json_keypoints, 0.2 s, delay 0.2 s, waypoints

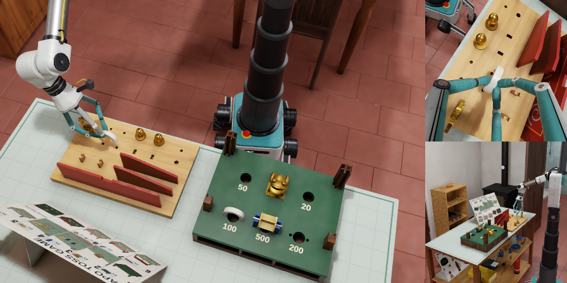R 440 -527 103, 12 45 -88, 97 -24 0, 8, tips 0 -16 199, 5 5 198, -6 5 198. Base. Camera 1144 -161 1241, -53 -2 -85, -7 100 2
{"arm": {"points": [425.9, -581.5, 209.0, 426.0, -523.7, 102.9, 453.4, -530.5, 103.0], "thumb": [0.0, -16.4, 199.4], "index": [5.2, 5.0, 197.6], "middle": [-6.2, 4.8, 197.5]}, "base": [0.0, 0.0, 0.000]}

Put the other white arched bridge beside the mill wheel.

{"arm": {"points": [444.1, -545.5, 245.1, 447.2, -488.2, 139.3, 466.6, -492.9, 139.1], "thumb": [0.0, 1.0, 193.5], "index": [3.2, -7.8, 194.5], "middle": [-3.0, -7.7, 194.4]}, "base": [0.0, -0.4, 0.000]}
